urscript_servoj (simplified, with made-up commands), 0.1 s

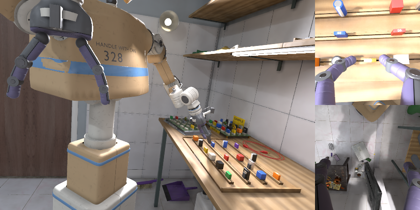R joints 150 59 -121 143 -81 34 129, 241 -343 1139, 0 0 -100, 76 64 0, 126, tips 0 -74 146, 0 74 147. L joints 9 48 -53 124 42 -94 146, 339 369 887, 40 33 -85, 63 -78 -1, 40, tips 0 29 146, 0 -28 147. Torso joints 590. Base. Camera 546 -555 1204, -47 86 -19, 86 49 11
right: servoj([2.6238, 1.0340, -2.1146, 2.5025, -1.4108, 0.5978, 2.2454])
right: rq_move(0)
right: set_thumb([0.000, -0.074, 0.146])
right: set_index([0.000, 0.074, 0.147])
left: servoj([0.1540, 0.8308, -0.9321, 2.1680, 0.7360, -1.6415, 2.5455])
left: rq_move(174)
left: set_thumb([0.000, 0.029, 0.146])
left: set_index([0.000, -0.028, 0.147])
set_torso([0.590])
set_base([0.000, 0.000, 0.0000])

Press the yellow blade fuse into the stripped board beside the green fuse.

left: servoj([0.1524, 0.8242, -0.9262, 2.1715, 0.7377, -1.6392, 2.5381])
left: set_thumb([0.000, 0.028, 0.147])
set_base([0.000, 0.000, -0.0003])
